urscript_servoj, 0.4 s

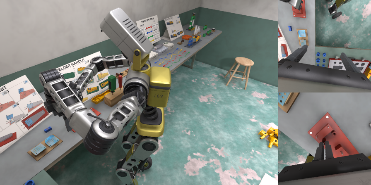R joints 78 2 -97 83 -101 82 52, 399 66 48, 0 0 -100, 50 -86 0, 7. L joints 147 72 -123 115 -66 103 -89, 339 330 316, 0 0 -100, -77 64 0, 110. Torso joints 434. Base. Camera -3 846 883, 4 -80 -59, -99 -9 6
servoj([1.3601, 0.0311, -1.6876, 1.4402, -1.7670, 1.4283, 0.9090]) # right
rq_move(239) # right
servoj([2.5587, 1.2582, -2.1384, 2.0149, -1.1539, 1.8002, -1.5464]) # left
rq_move(0) # left
set_torso([0.434])
set_base([0.000, 0.000, 0.0000])

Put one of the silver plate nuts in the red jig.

servoj([1.3519, 0.0294, -1.6937, 1.4339, -1.7739, 1.4200, 0.9067]) # right
rq_move(245) # right
set_base([0.000, 0.000, 0.0001])
